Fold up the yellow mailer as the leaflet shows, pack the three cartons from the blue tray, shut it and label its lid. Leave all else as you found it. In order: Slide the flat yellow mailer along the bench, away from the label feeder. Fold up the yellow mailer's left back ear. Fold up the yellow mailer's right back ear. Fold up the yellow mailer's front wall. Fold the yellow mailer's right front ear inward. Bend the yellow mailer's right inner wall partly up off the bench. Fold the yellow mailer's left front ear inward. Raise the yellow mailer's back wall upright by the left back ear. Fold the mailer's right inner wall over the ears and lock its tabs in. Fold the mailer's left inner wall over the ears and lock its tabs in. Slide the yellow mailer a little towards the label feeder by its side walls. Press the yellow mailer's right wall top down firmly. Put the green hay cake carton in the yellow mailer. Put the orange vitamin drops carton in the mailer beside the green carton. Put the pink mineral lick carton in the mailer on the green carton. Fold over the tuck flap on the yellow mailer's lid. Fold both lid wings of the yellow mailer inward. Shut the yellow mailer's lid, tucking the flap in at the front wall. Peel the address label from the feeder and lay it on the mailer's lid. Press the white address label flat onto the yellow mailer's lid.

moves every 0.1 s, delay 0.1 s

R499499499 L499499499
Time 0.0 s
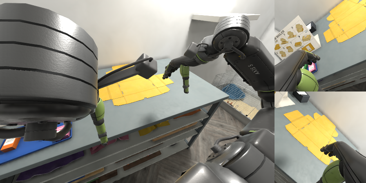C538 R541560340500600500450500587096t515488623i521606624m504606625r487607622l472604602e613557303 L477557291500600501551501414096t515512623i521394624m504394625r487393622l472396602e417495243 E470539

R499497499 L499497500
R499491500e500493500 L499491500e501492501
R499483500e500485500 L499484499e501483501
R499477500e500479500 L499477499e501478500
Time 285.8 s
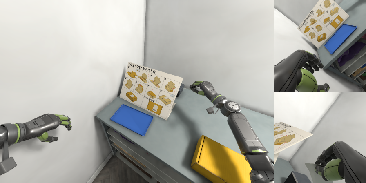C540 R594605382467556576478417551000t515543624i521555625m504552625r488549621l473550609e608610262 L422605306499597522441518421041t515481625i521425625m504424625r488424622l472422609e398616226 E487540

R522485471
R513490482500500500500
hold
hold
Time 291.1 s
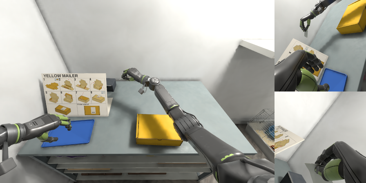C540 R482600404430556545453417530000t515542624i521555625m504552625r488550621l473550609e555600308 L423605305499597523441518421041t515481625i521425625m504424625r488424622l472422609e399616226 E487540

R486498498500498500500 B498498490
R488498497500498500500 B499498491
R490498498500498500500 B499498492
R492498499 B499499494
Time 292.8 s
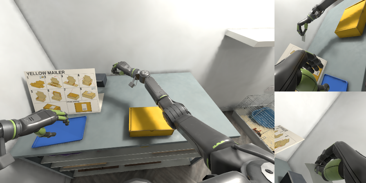C545 R462598403426556538450417526000t515542624i521555625m504552625r488550621l473550609e542594313 L419603302498597522445518419041t515481625i521425625m504424625r488424622l472422609e399614222 E484545

E466557
hold
hold
hold
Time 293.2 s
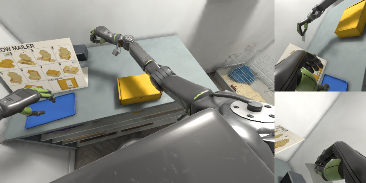C558 R438594399422556528447417519000t515542624i521555625m504552625r488550621l473550609e530590321 L410599294495597522456518412041t515481625i521425625m504424625r488424622l472422609e401609211 E476558

hold
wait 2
R504498497
R516499489498501502500
R529501479496501504500
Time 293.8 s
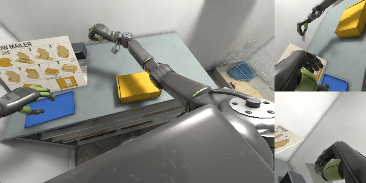C558 R438593399422556527447417518000t515542624i521555625m504552625r488550621l473550609e530590322 L409598293495597522457518412041t515481625i521425625m504424625r488424622l472422609e401609211 E476559

R536501474496501505500
R536500473496501506500
R535500473496500506500
R534500474496500505500e537517481
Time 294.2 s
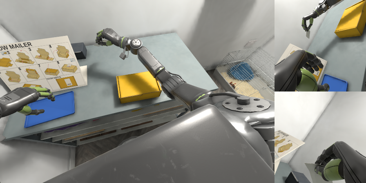C558 R451594388419552526453415524000t515542624i521555625m504552625r488550621l473550609e547603314 L409598293495597522457518412041t515481625i521425625m504424625r488424622l472422609e401609211 E476559

R533501475496501505500e537514480
R533501475496501505500
R533502475496500505500
R533502475496500505500
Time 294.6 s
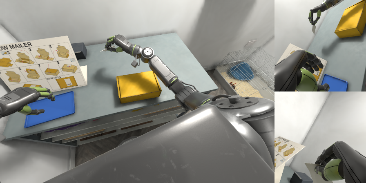C558 R466595377415548524460413530000t515542624i521555625m504552625r488550621l473550609e564610305 L409598293495597522457518412041t515481625i521425625m504424625r488424622l472422609e401609211 E476559

R532502476496501505500
R532503477496501505500
R531504476497500504500
R531504476497500504500
